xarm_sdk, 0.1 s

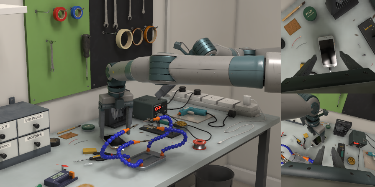R 668 160 210, 67 11 -74, 16 -99 -1, 30. L 811 271 44, 8 -4 -100, -44 -90 0, 100. Camera -403 1572 689, 62 -74 -26, -77 -64 1
right.set_servo_cartesian([667.7, 159.8, 209.6, -179.5, -42.5, 8.8])
right.set_gripper_position(198)
left.set_servo_cartesian([810.9, 271.4, 44.0, 179.9, -5.4, -26.0])
left.set_gripper_position(666)

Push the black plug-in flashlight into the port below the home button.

right.set_servo_cartesian([667.5, 159.7, 209.9, -179.5, -42.5, 8.8])
left.set_servo_cartesian([796.7, 270.8, 101.5, 179.9, -5.3, -26.0])
